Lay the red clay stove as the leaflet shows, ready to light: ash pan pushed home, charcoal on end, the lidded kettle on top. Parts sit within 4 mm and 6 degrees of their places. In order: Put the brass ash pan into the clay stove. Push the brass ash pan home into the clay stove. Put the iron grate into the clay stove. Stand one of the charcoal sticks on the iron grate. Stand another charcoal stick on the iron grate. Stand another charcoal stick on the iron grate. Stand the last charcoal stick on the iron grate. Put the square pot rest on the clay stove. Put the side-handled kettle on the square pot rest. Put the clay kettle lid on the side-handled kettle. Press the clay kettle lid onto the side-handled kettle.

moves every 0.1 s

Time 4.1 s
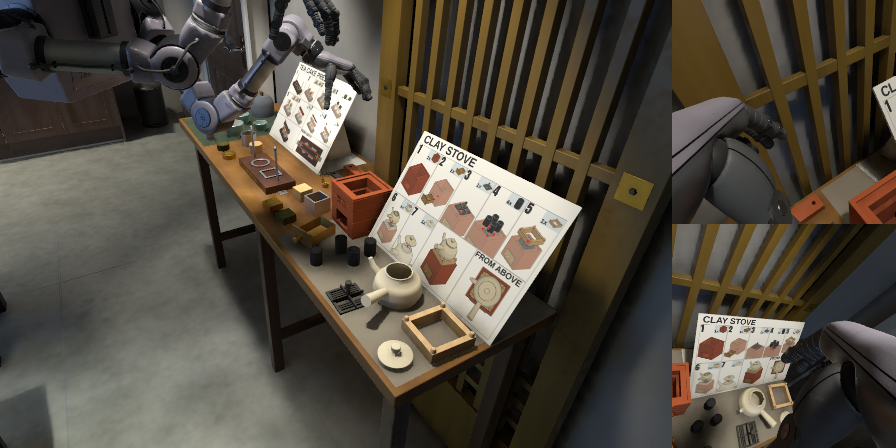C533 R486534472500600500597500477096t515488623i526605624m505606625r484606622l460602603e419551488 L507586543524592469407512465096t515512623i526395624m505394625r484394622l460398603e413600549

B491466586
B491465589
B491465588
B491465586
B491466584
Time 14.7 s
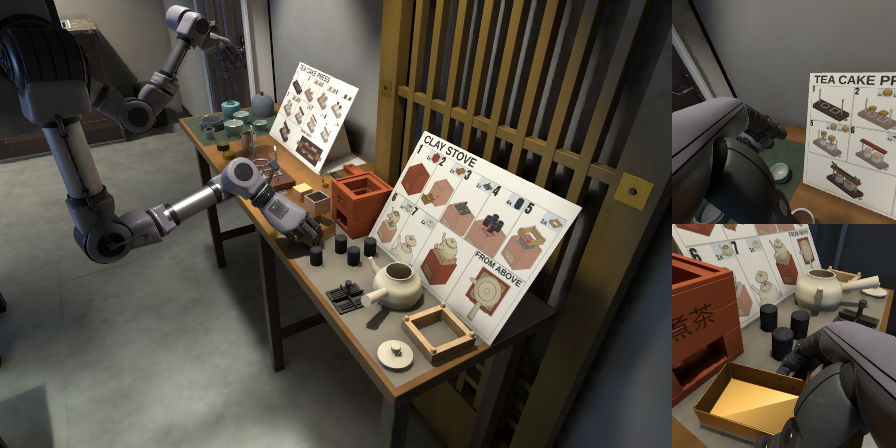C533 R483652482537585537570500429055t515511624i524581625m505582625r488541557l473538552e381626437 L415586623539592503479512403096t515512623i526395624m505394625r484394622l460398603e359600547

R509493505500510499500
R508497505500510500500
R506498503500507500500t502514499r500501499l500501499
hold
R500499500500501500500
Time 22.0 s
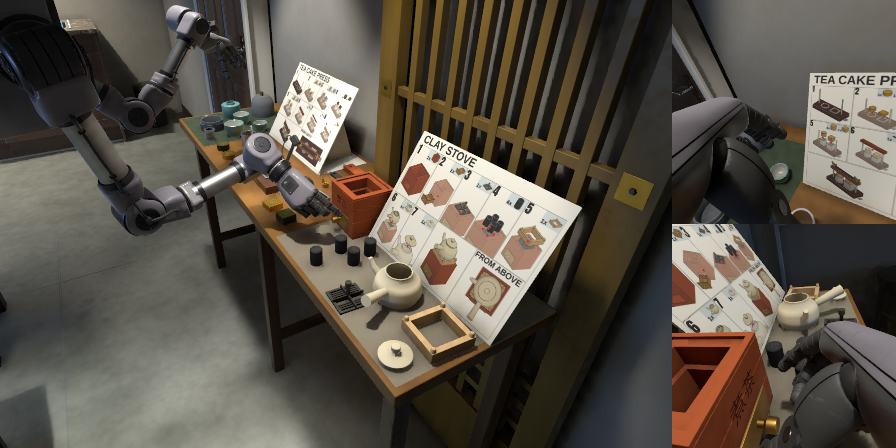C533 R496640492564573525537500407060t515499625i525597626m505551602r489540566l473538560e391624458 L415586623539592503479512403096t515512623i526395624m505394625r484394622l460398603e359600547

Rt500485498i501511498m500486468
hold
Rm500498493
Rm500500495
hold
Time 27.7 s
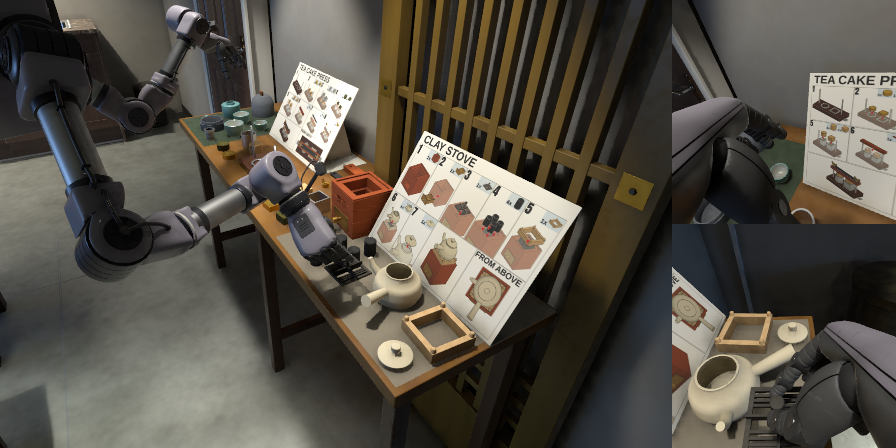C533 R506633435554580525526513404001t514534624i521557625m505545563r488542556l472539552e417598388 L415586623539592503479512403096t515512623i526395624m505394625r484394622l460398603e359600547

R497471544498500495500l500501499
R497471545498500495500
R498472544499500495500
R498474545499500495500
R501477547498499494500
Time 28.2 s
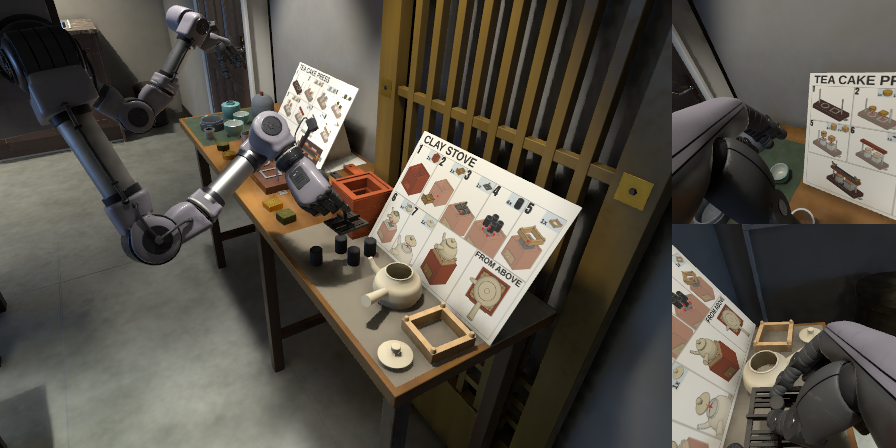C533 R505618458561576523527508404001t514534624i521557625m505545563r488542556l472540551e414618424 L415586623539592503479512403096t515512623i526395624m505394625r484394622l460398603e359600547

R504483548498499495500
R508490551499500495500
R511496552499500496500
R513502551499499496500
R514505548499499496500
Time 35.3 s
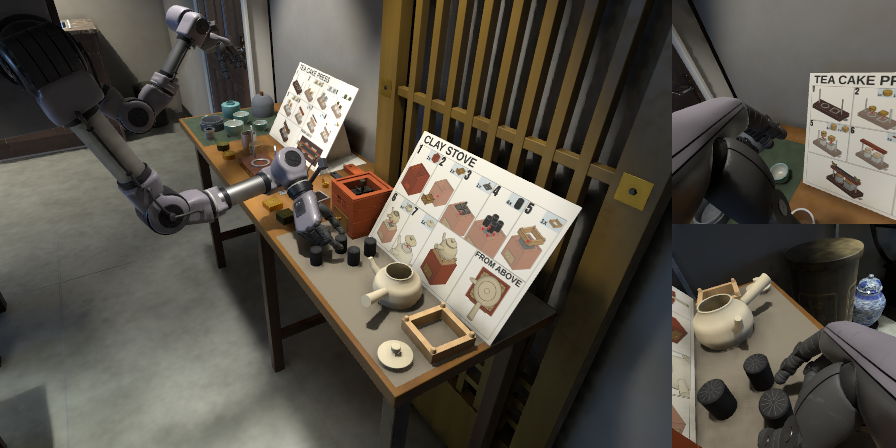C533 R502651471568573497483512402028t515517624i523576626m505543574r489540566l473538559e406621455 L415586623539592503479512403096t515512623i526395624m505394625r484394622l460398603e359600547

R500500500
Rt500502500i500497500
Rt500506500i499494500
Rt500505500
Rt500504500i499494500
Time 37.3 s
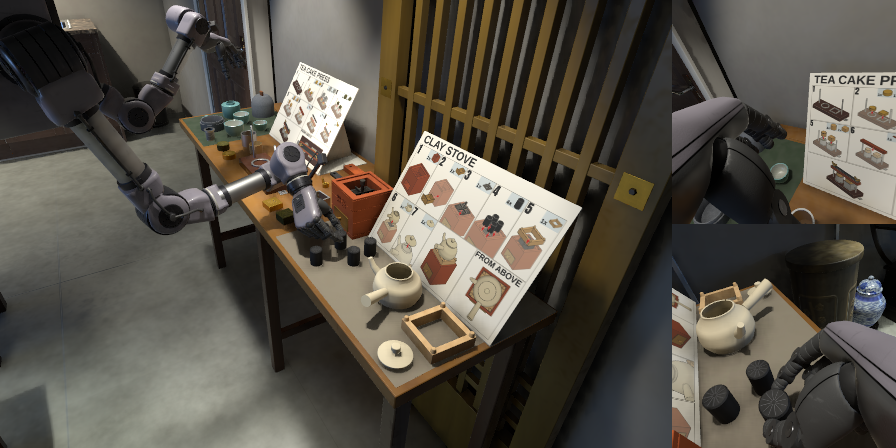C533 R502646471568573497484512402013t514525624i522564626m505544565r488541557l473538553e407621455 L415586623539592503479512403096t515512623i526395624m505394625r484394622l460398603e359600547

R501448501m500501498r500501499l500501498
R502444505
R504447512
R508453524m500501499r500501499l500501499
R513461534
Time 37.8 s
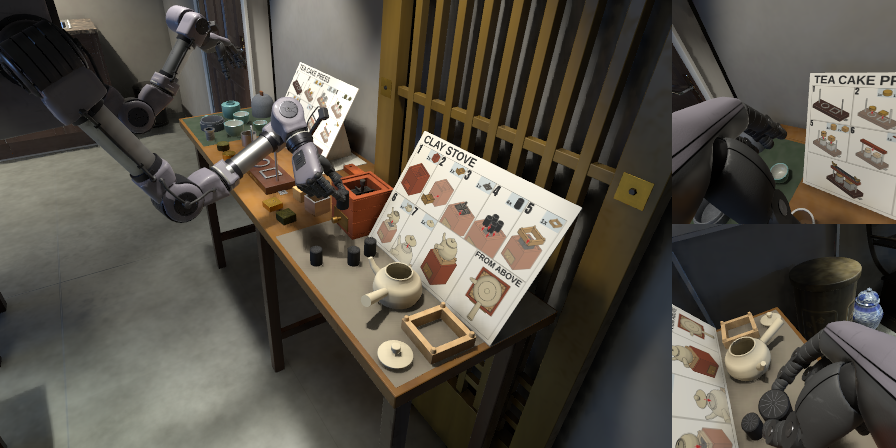C533 R504619476568573498484512402014t514525624i522564625m505545563r488542556l472540551e414616463 L415586623539592503479512403096t515512623i526395624m505394625r484394622l460398603e359600547

R522477541
R530492542
R533503540
R532507535
R525508527t503512497
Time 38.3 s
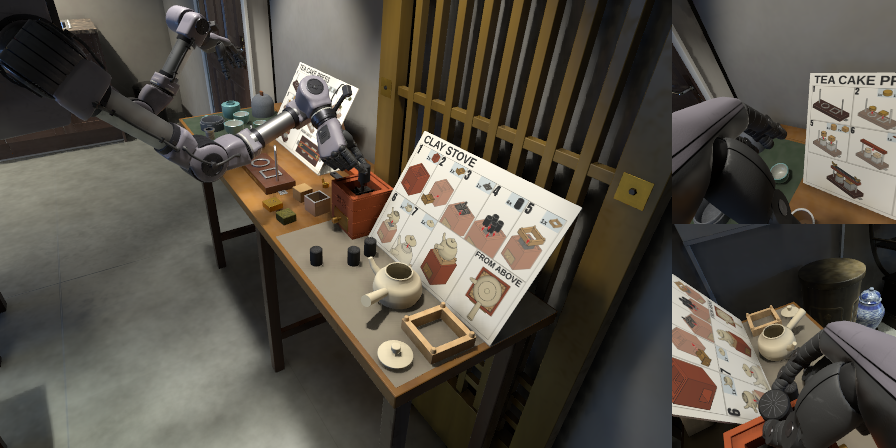C533 R518614496568573497483511402014t514525624i522564625m505545562r488543555l472540550e426600481 L415586623539592503479512403096t515512623i526395624m505394625r484394622l460398603e359600547

R516506517
R508504508
hold
hold
hold
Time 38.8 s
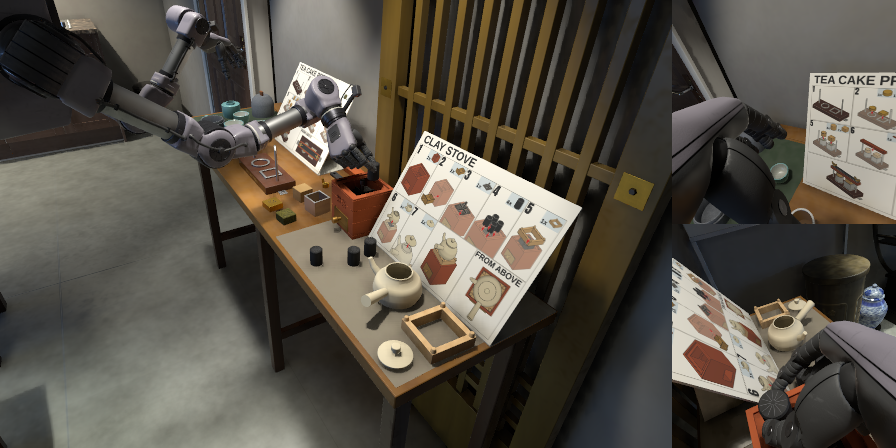C533 R522616501568573497483512402014t515525624i522564625m505545562r488543555l472540550e429596485 L415586623539592503479512403096t515512623i526395624m505394625r484394622l460398603e359600547

hold
R500509499
R500518498
R499525498
R500524500
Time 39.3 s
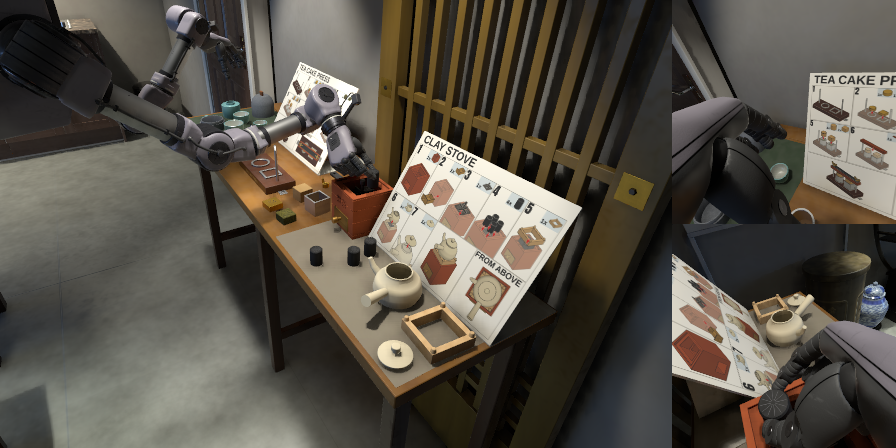C533 R522622500568573497483512402014t515525624i522564625m505545562r488543555l472540550e428597484 L415586623539592503479512403096t515512623i526395624m505394625r484394622l460398603e359600547

R500520501
R500514500
hold
hold
R500500500
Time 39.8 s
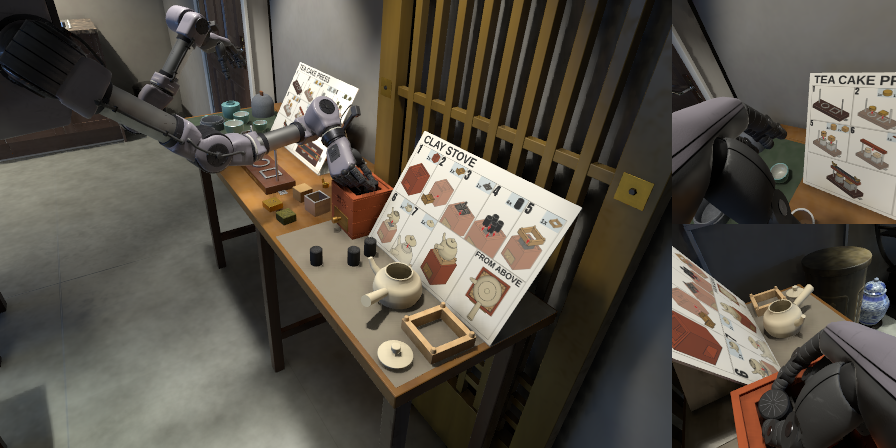C533 R522628501568573497483512402014t515525624i522564625m505545562r488543555l472540550e427598483 L415586623539592503479512403096t515512623i526395624m505394625r484394622l460398603e359600547

hold
Rt502509498i499491498
Rt501503499i500497499
Rt500499500i500500499
Ri500501500
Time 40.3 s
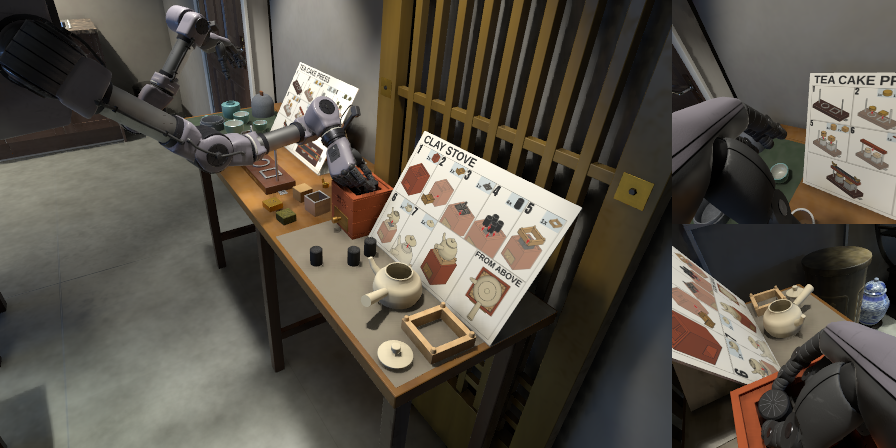C533 R522628500568573497483512402017t515523624i522565625m505545562r488543555l472540550e427598483 L415586623539592503479512403096t515512623i526395624m505394625r484394622l460398603e359600547

hold
Rt500499500i500501500
Rt500497500i500502500
Rt500496500i500504500
Ri500505500m500499502r500499502l500499502
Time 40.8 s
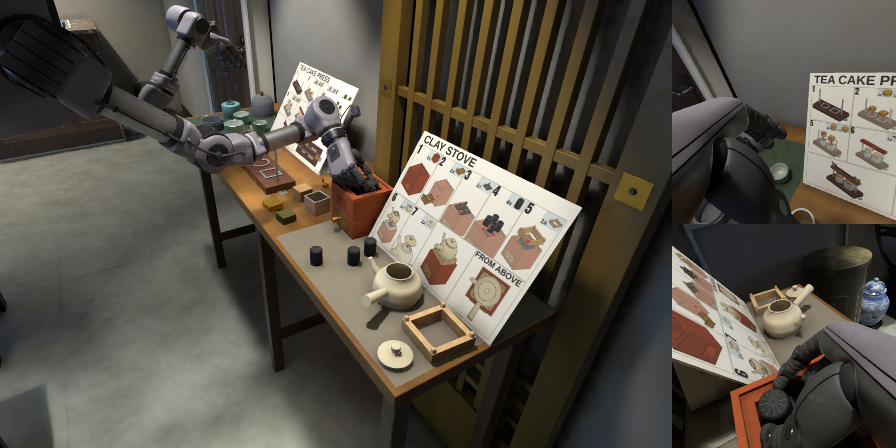C533 R522628500568573497483512402022t515520624i522569626m505545562r488543555l472540550e427598483 L415586623539592503479512403096t515512623i526395624m505394625r484394622l460398603e359600547

Rt500499500m500498507r500499505l501498505
R500498500t500501500i500502500m500498507r500499506l501498506
R498489499501499500500t500497500i500505500m500499507r500499506l500499505
R494480496501498501500m500500505r500499505l500500504
R483476487500493502500i500504500r500499504
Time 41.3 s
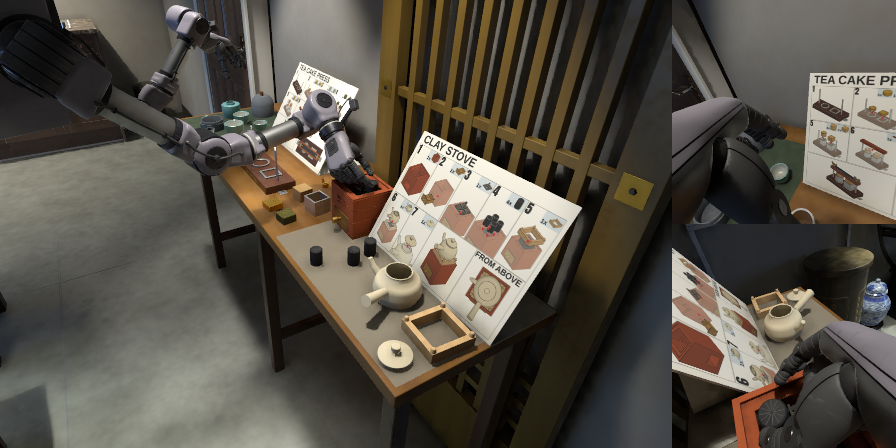C533 R521622499567574500486513402027t515517624i523575626m505543573r489540564l473538558e426599482 L415586623539592503479512403096t515512623i526395624m505394625r484394622l460398603e359600547

R473478478499488503500m500501502
R472492468499485503500
R479504463499483503500
R484513460499482504500
R487516461499482504500
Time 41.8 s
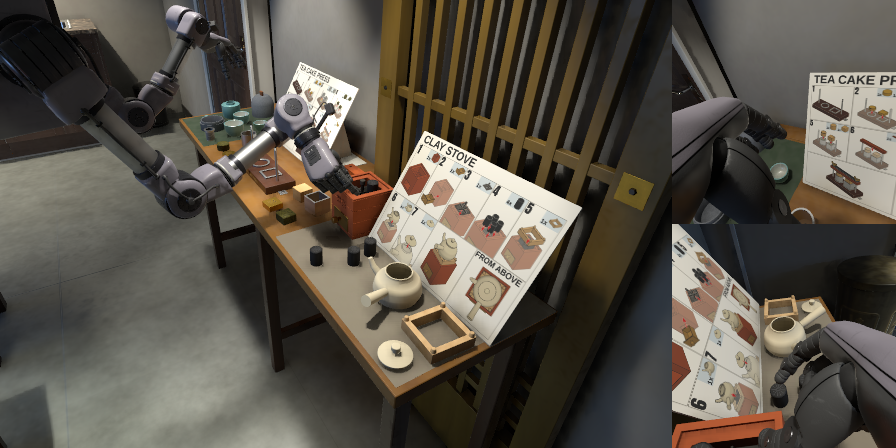C533 R509622483560578518514512402028t515517624i523576626m505544574r489540566l473538559e415616463 L415586623539592503479512403096t515512623i526395624m505394625r484394622l460398603e359600547

R489518460498482504500
R489519458498482503500
R491521456498483503500
R492523455498483503500
R494523457498483503500
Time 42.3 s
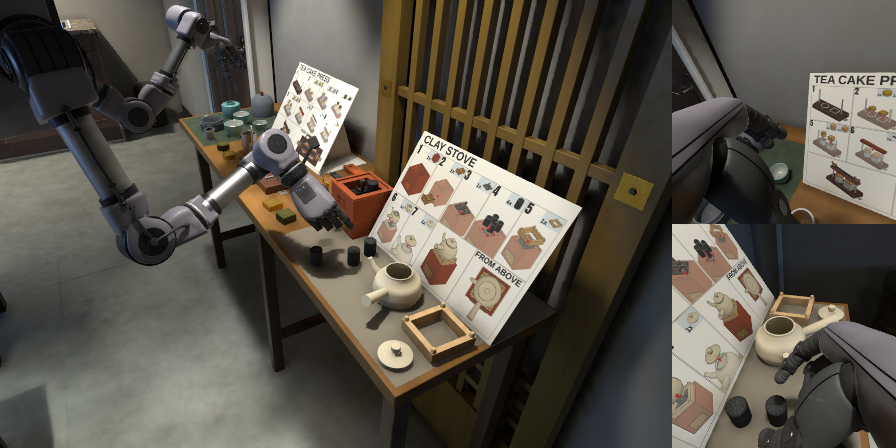C533 R504633461548582532544510411028t515517624i523577626m505544574r489540566l473538559e409620424 L415586623539592503479512403096t515512623i526395624m505394625r484394622l460398603e359600547

R495521462498485503500
R497516471499489503500
R498510482500493502500
R499505491
hold
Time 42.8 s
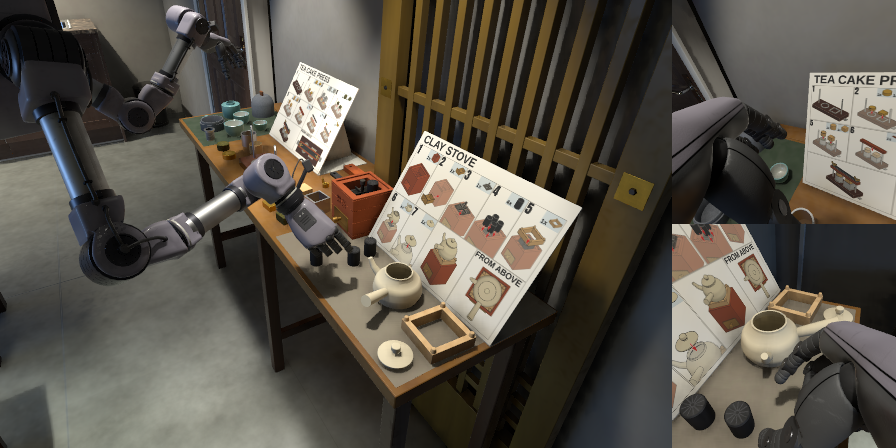C533 R502640450540584538556510418028t515517624i523577626m505544574r489540566l473538559e410608396 L415586623539592503479512403096t515512623i526395624m505394625r484394622l460398603e359600547

hold
hold
R507505505499500500500
R515512511
R520518517
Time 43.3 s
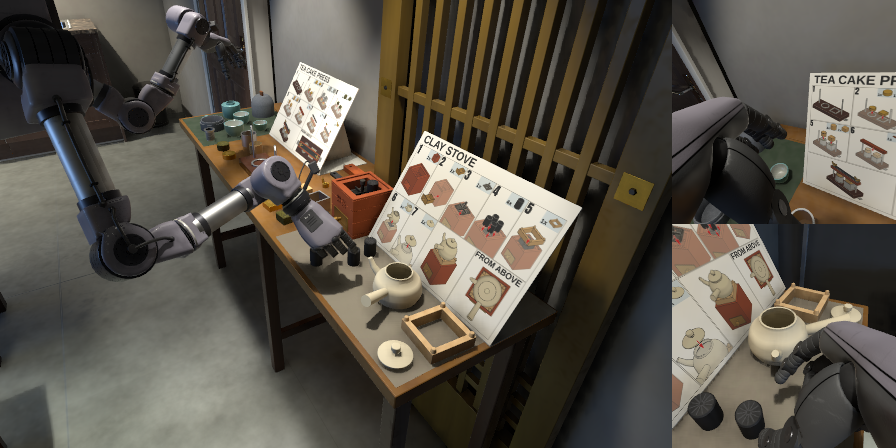C533 R506643453540584537557510418028t515517624i523577626m505544574r489540566l473538559e410611402 L415586623539592503479512403096t515512623i526395624m505394625r484394622l460398603e359600547

R520520517499500499500
R514520513
R505516505
R500509500
hold
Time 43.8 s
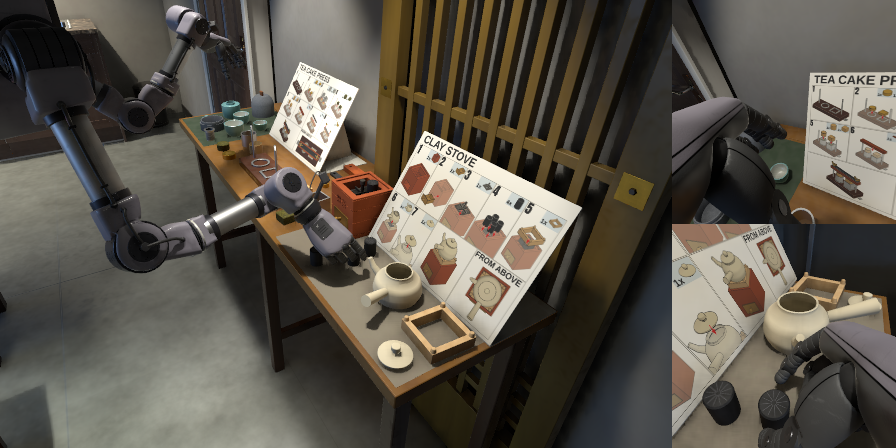C533 R511650457540584536557508418028t515517624i523577626m505544574r489540566l473538559e410617414 L415586623539592503479512403096t515512623i526395624m505394625r484394622l460398603e359600547

R500500500
Rt501502500i500498500
Rt500505500i499495500
hold
Rt500504500i500495500
Rt500503500i499495500
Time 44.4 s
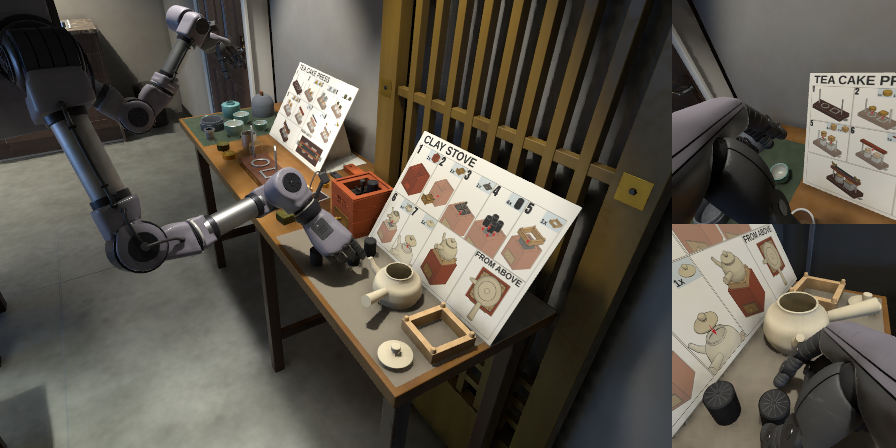C533 R511650457540584536557508418021t515521624i523571626m505544574r489540566l473538559e409617414 L415586623539592503479512403096t515512623i526395624m505394625r484394622l460398603e359600547

Rt500503500i499495500
Rt500503500i499495500
Rt500504500i499495500
Rt500499500i500499500
Rt501504499i500496498
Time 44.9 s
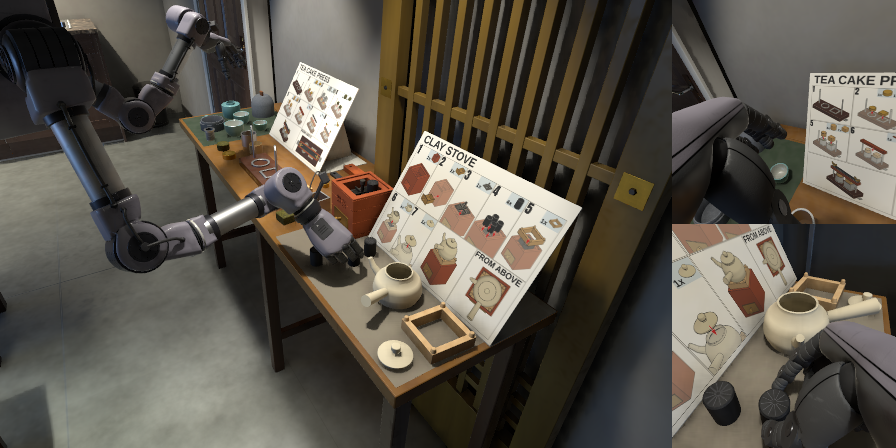C533 R511650457540584536557508418016t515524624i522566626m505544574r489540566l473538559e409617414 L415586623539592503479512403096t515512623i526395624m505394625r484394622l460398603e359600547

Rt501509498i499492497m500500497r500500497l500500498
Rt501512498i499489497
Rt501511498m500500497r500500497l500500498
Rm500500497r500500497l500500498
Rm500500497l500500498
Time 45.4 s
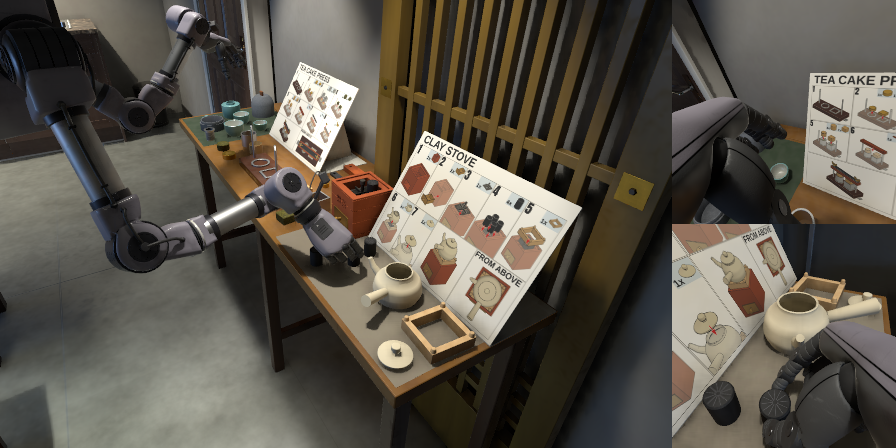C533 R511650457540584536557508418014t514525624i522565625m505544570r489540562l473538556e409617414 L415586623539592503479512403096t515512623i526395624m505394625r484394622l460398603e359600547

Rm500500497r500500497l500500498
hold
R500498500m500500497r500501497l500501498
R500489500
R500477500500498500500m500500497r500501498l500501498
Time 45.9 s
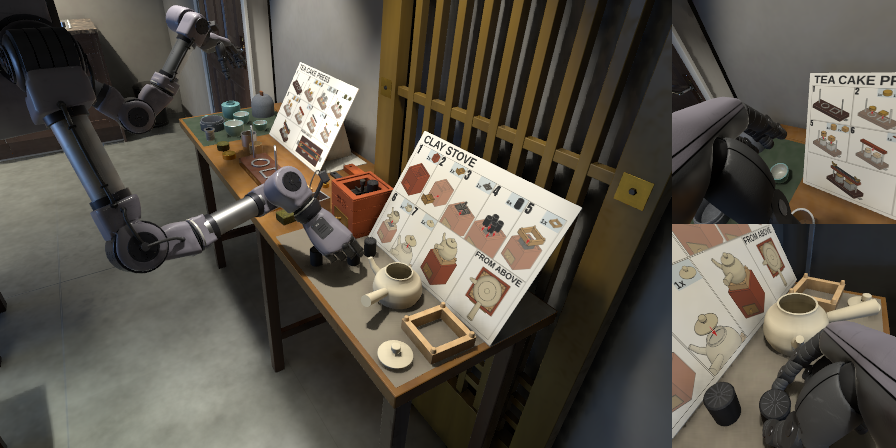C533 R511649457540584536557509418014t514525624i522564625m505544565r488541558l473539553e410616413 L415586623539592503479512403096t515512623i526395624m505394625r484394622l460398603e359600547

R502462502500495500500
R502453506500492500500
R505454517500489500500t502511498m500501499r500501499l500501498
R507457528500486501500
R508463536500485501500
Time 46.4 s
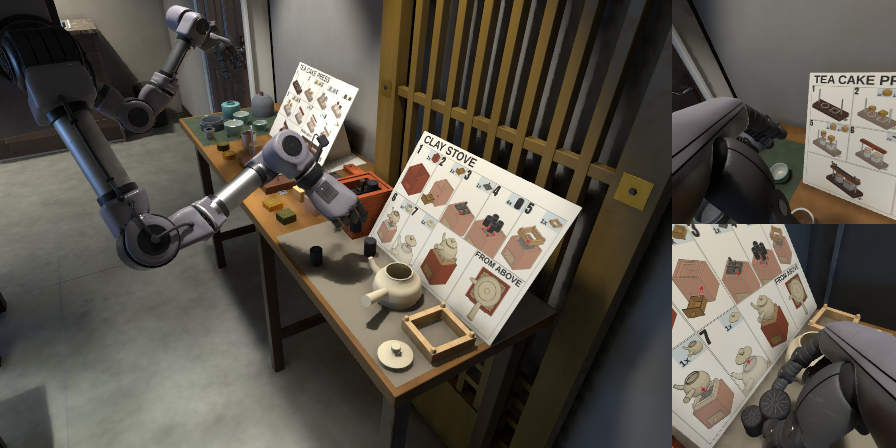C533 R512627464534584542569509428014t514525624i522565625m505545563r488542556l472540551e419611410 L415586623539592503479512403096t515512623i526395624m505394625r484394622l460398603e359600547

R509465539500484500500
R510472544501483500500
R511478546500483500500
R511486550500484500500
R511493551500485500500
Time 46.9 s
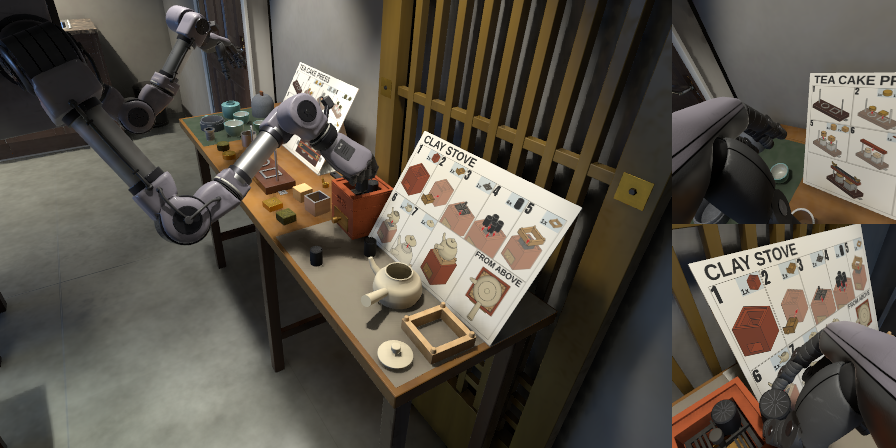C533 R517614487519584550587509451014t514525624i522565625m505545563r488542556l472540550e427612432 L415586623539592503479512403096t515512623i526395624m505394625r484394622l460398603e359600547

R510501548501486500500
R509505543501488499500
R506506532500492499500
R504504521500495500500
R502502510
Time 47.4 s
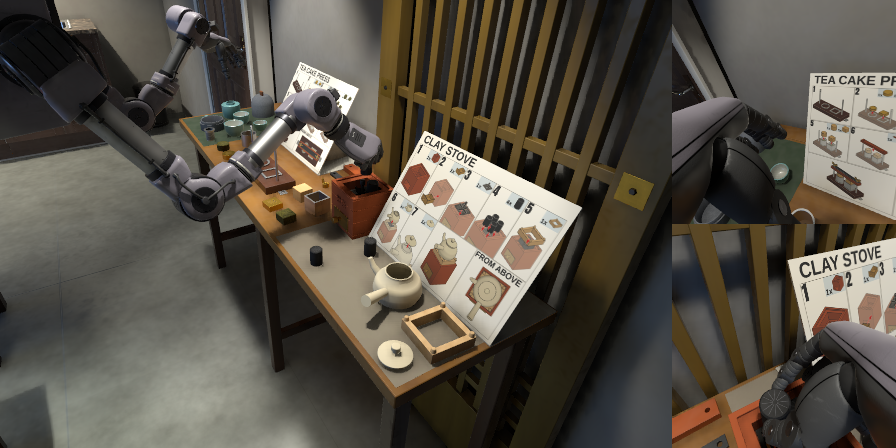C533 R520615507510584553594509469014t514525624i522565625m505545563r488542556l472540550e429610451 L415586623539592503479512403096t515512623i526395624m505394625r484394622l460398603e359600547

R501501503
hold
R500500499500500499500
hold
hold
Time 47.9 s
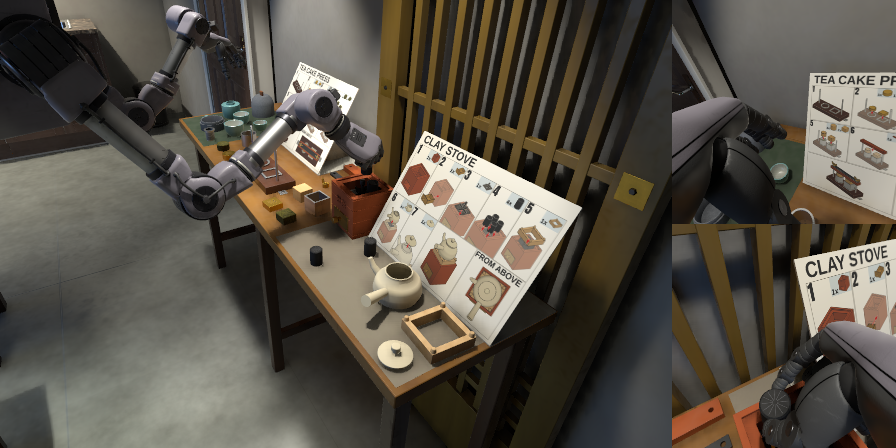C533 R520615508510584553595509469014t514525624i522565625m505545563r488542556l472540550e429610451 L415586623539592503479512403096t515512623i526395624m505394625r484394622l460398603e359600547

R500509500500500501500
R499519500
R498525500
R499524500
R500520499t503511498r500501500
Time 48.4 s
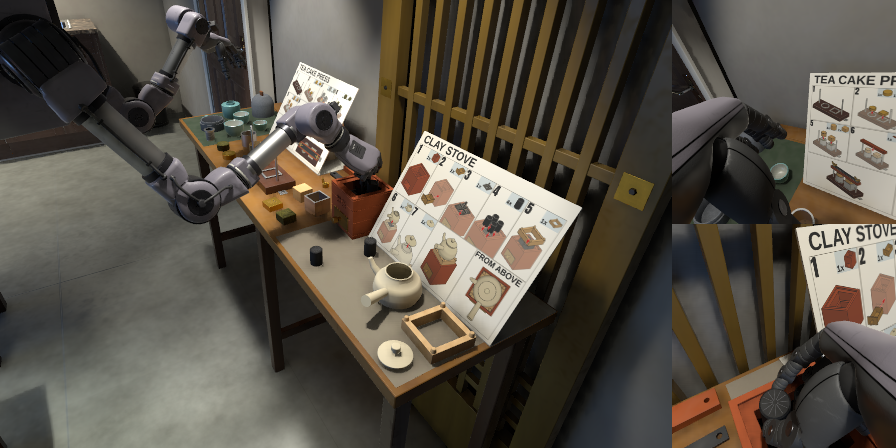C533 R520624508509584553595509469014t514525624i522565625m505545563r488542556l472540550e426612450 L415586623539592503479512403096t515512623i526395624m505394625r484394622l460398603e359600547

R500514500
R500507500
hold
hold
hold
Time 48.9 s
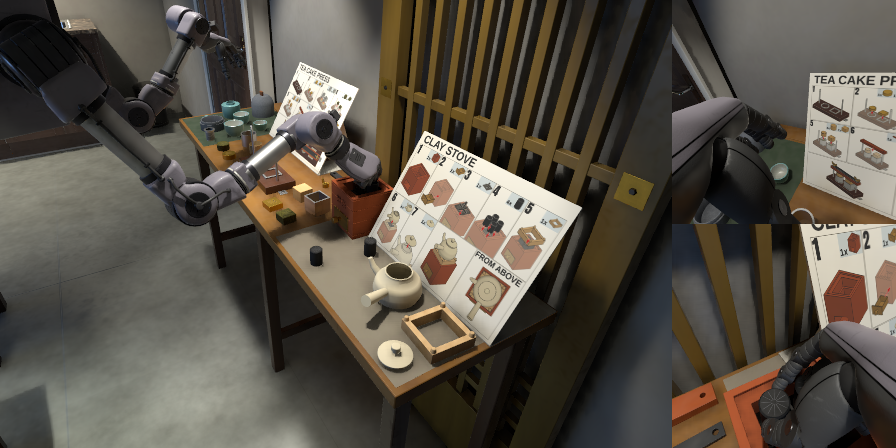C533 R520628508509584553595509469016t515524625i522566626m505545563r488543556l472540550e425613450 L415586623539592503479512403096t515512623i526395624m505394625r484394622l460398603e359600547

Rt501505499i500495499
Rt499500500i500499500
Rt500499500i500501500
hold
Rt500499500i500501500
Ri500501500
Rt500495500i500505500m500500501
Rt500496500m500499505r500498504l500499504
Rt500498500m500498507r500499505l500499505
Rm500499507r500499505
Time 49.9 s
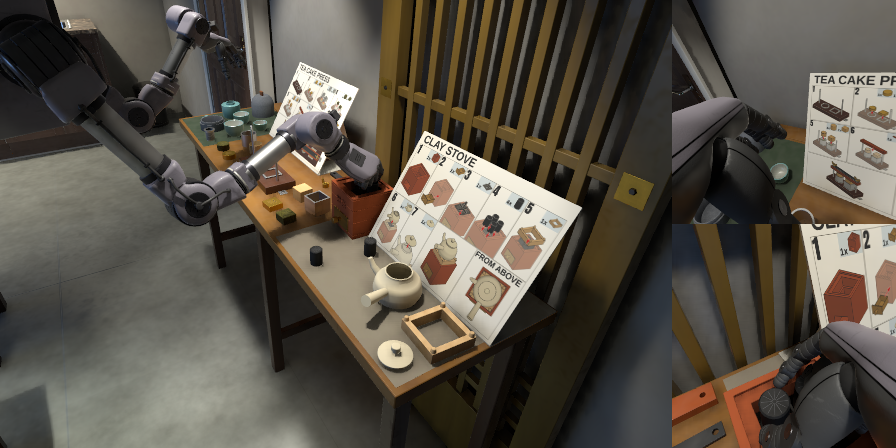C533 R520628508509584553595509469022t515520625i523571626m505543569r488542560l473539555e425613450 L415586623539592503479512403096t515512623i526395624m505394625r484394622l460398603e359600547

R500495499t500499500i500503500m500500506r500499505l500499504
R499486496501502500500t500496500i500505500r500499505l500499504
R498481487502506500500r500499504l500499503
R495484476503512500500t500498500m500500501l500499502
R494487468503516499500
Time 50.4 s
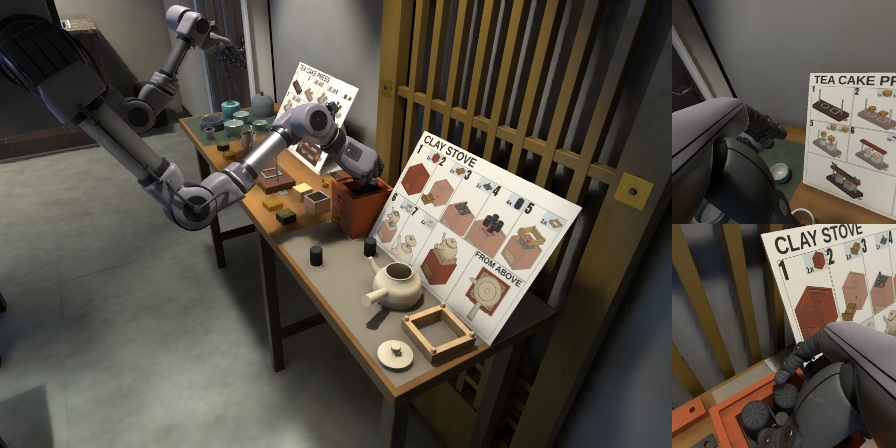C533 R519621501516582555590510458028t515516625i523576626m505543574r489540566l473538559e425613446 L415586623539592503479512403096t515512623i526395624m505394625r484394622l460398603e359600547

R493489466504517498500
R493492464504517498500
R493497463504517498500
R492506462504516498500
R492516459503515498500
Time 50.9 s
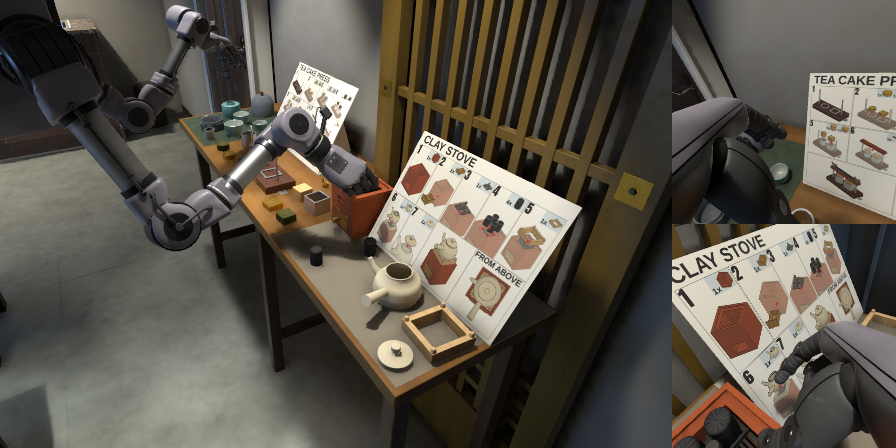C533 R516620481536577553574511434028t515516625i523576626m505543574r489540566l473537560e421615430 L415586623539592503479512403096t515512623i526395624m505394625r484394622l460398603e359600547

R492526459502514498500
R493532462502512498500
R493535466502510498500
R494533468502508498500
R496526475501507499500
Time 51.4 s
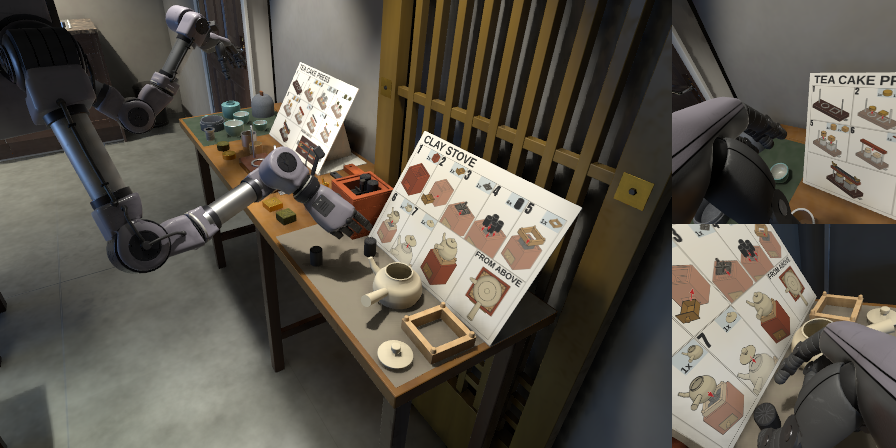C533 R513636462548574547561511421028t515516625i523576626m505543574r489540566l473537560e412614411 L415586623539592503479512403096t515512623i526395624m505394625r484394622l460398603e359600547

R497519482501505499500
R498510491
R499505495500501500500
R500500499
hold
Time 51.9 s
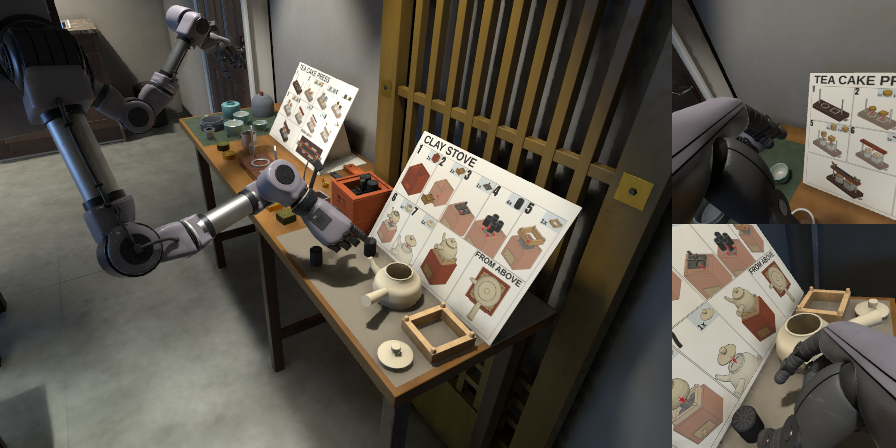C533 R512640459550573546558512419028t515516625i523576626m505543574r489540566l473537560e410614407 L415586623539592503479512403096t515512623i526395624m505394625r484394622l460398603e359600547

hold
R507506506
R514512512
R520518519
R521520519
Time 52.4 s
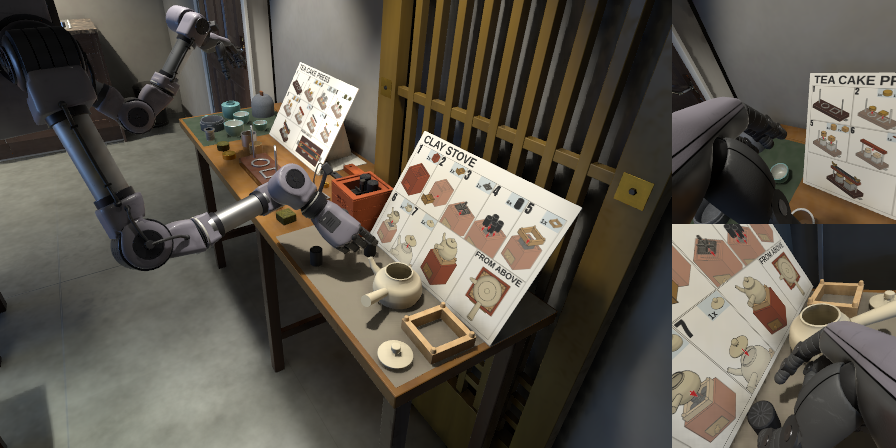C533 R518645464550573546558512419028t515516625i523576626m505543574r489540566l473537560e411617415 L415586623539592503479512403096t515512623i526395624m505394625r484394622l460398603e359600547

R514520513
R505516505
R499510500
hold
hold
Rt500503500i500498500
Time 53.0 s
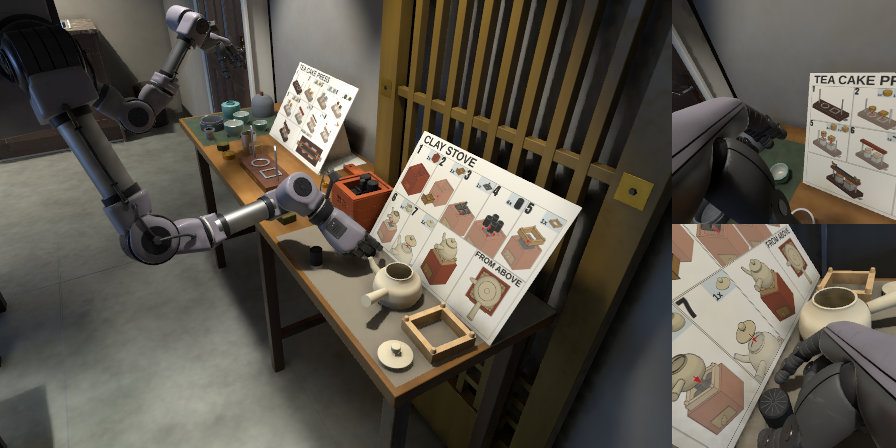C533 R521651466550573546558512419028t515516625i523576626m505543574r489540566l473537560e412618423 L415586623539592503479512403096t515512623i526395624m505394625r484394622l460398603e359600547

Rt500506500i499495500
Rt500506500i499494500
Rt500505500i499494500
Rt500505500i499494500
Rt500505500i499494500
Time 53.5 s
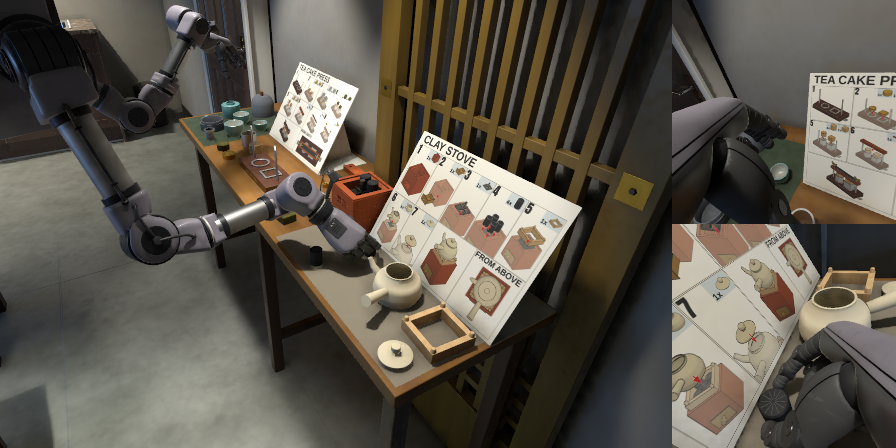C533 R521651466550573546558512419017t515524625i522568626m505543574r489540566l473537560e412618423 L415586623539592503479512403096t515512623i526395624m505394625r484394622l460398603e359600547

Rt500505500i499494500
Rt501502499i500497499
Rt501507498i500493497m500500499r500500499l500500499
Rt501511497i499489496m500500497r500500497l500500497
Rt501512497i499489497
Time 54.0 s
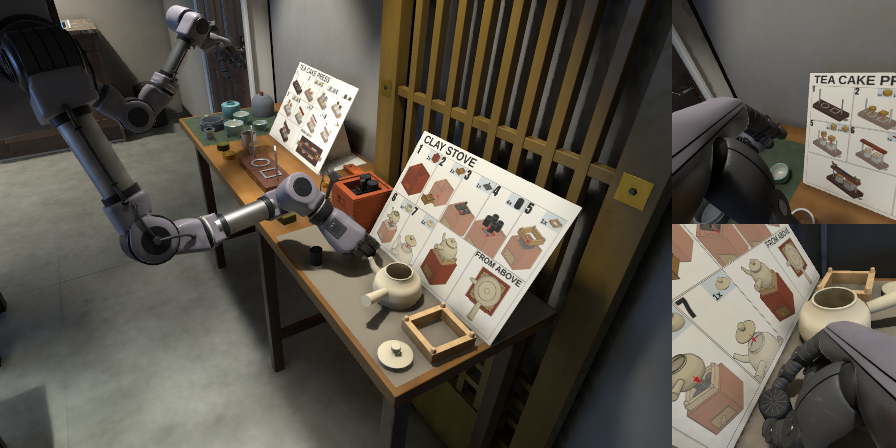C533 R521651466550573546558512419013t515526624i522565625m505543573r489540565l473537558e412618423 L415586623539592503479512403096t515512623i526395624m505394625r484394622l460398603e359600547

Rm500500497r500500497l500500497
Rm500500497r500500497
Ri499489497m500500497l500500498
Rm500500497r500500497l500500498
R500499500
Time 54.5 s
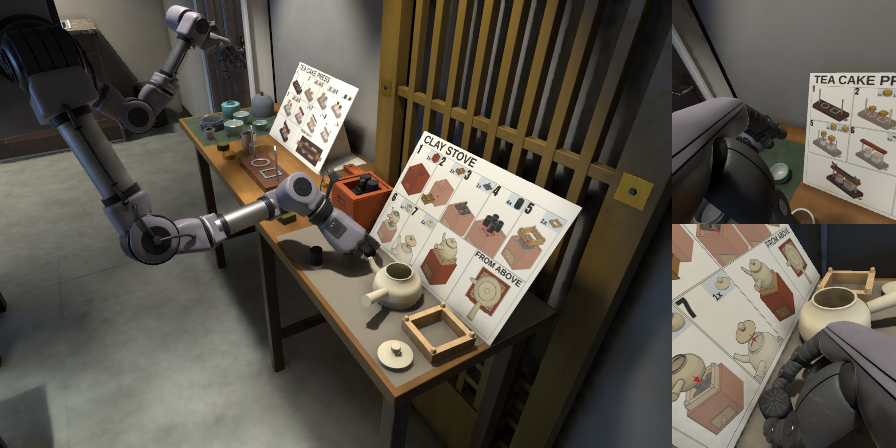C533 R521651466550573546558512419013t514527624i522565626m505544567r489540560l473537554e412618423 L415586623539592503479512403096t515512623i526395624m505394625r484394622l460398603e359600547

R500490500500501500500m500500497r500501497l500501498
R500479500500502500500
R501465500500504499500t503511498m500500497r500501498l500501498
R500455501500506500500
R498451506500508500500
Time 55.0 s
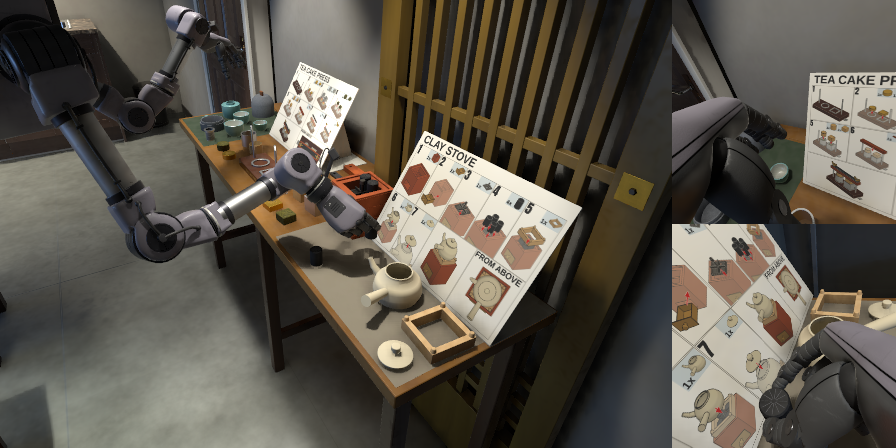C533 R521634466553573543552512415013t515526624i522565626m505544564r488542557l473539551e415617422 L415586623539592503479512403096t515512623i526395624m505394625r484394622l460398603e359600547

R497453512499510500500m500501499r500501499l500501499
R494458522500513500500
R491464531500516500500
R489473538500518500500
R489480542500518501500
